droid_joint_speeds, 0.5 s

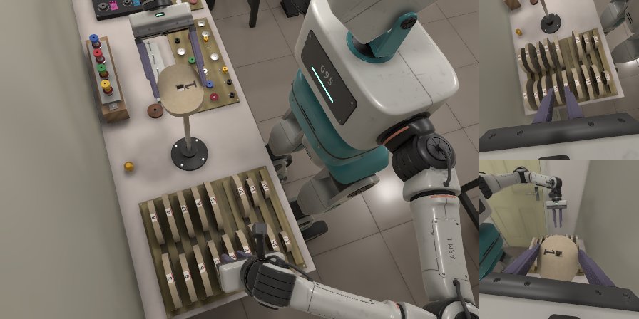R joints 124 64 -115 106 -26 56 -57, 440 -118 378, 5 85 -53, 99 -11 -9, 96. L joints 97 66 -96 106 -74 73 118, 453 251 193, 7 -35 -93, -98 15 -13, 25. Torso joints 365. Base. Camera 553 338 1057, -23 -33 -92, -92 39 8

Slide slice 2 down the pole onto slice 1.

[-0.06, 0.09, 0.00, 0.07, -0.10, 0.00, -0.18, 0.29, -0.21, -0.07, -0.22, -0.15, -0.16, -0.15, 0.06, 0.80, 0.001, 0.000, 0.000, 0.000]
